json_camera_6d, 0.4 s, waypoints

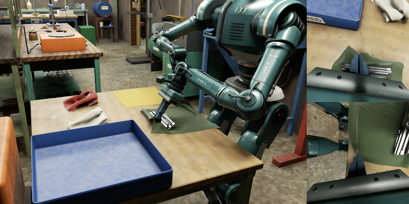R 128 -19 1325, 6 97 22, -72 20 -66, 2. L 19 55 1120, -50 86 11, -34 -32 88, 2. Base. Camera 518, 2 -93 -37
{"right": {"position": [0.128, -0.019, 1.325], "rotation": [0.687, 0.122, -0.716, -0.724, 0.195, -0.662], "gripper": 0.002}, "left": {"position": [0.019, 0.055, 1.120], "rotation": [-0.797, -0.401, -0.452, -0.343, -0.316, 0.885], "gripper": 0.002}, "base": [0.000, 0.000, 0.000]}

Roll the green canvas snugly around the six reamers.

{"right": {"position": [0.128, -0.019, 1.325], "rotation": [0.688, 0.122, -0.716, -0.723, 0.196, -0.662], "gripper": 0.000}, "left": {"position": [0.019, 0.055, 1.120], "rotation": [-0.797, -0.401, -0.452, -0.343, -0.316, 0.885], "gripper": 0.004}, "base": [0.000, 0.000, 0.000]}
